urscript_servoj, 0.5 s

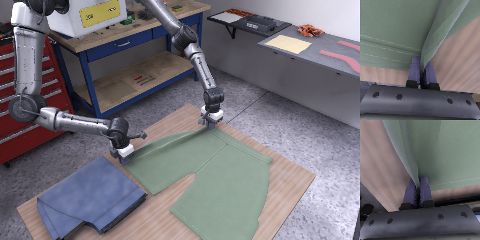R joints 9 34 -39 92 32 -78 134, 387 -264 15, 1 0 -100, 98 -17 1, 7. L joints 49 11 -79 41 61 -61 -67, 578 141 15, 1 -1 -100, -98 18 -1, 7. Torso joints 534. Base. Camera 976 -707 822, -43 63 -64, 82 57 0
servoj([0.1574, 0.5867, -0.6865, 1.6064, 0.5545, -1.3696, 2.3381]) # right
rq_move(236) # right
servoj([0.8613, 0.1925, -1.3815, 0.7195, 1.0587, -1.0724, -1.1610]) # left
rq_move(236) # left
set_torso([0.534])
set_base([0.000, 0.000, 0.0000])

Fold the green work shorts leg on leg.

servoj([0.1385, 0.6129, -0.6697, 1.6848, 0.5713, -1.4172, 2.3582]) # right
rq_move(235) # right
servoj([0.8587, 0.2530, -1.3924, 0.8535, 1.0342, -1.1199, -1.0849]) # left
rq_move(242) # left
set_base([0.000, 0.000, 0.0001])
